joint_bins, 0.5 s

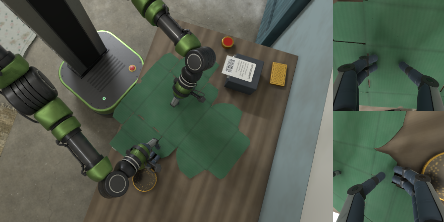R joints 10 34 44 59 -96 52, 658 -170 27, 19 40 -89, 33 -89 -33, 16, tips 0 -16 146, 12 20 148, -12 15 146. L joints -10 23 68 39 -84 98, 597 58 20, 1 0 -100, 0 -100 0, 46, tips 0 32 145, 12 -31 147, -12 -32 147. Torso joints 664. Base. Camera 717 -167 929, -14 15 -98, 76 65 -1

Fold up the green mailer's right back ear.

132 98 168 154 152 133 1 128 128 128 128 125 127 128 128 128 128 128 128 128 128 128 94 128 128 128 128 129 128 128 128 128 128 128 128 128
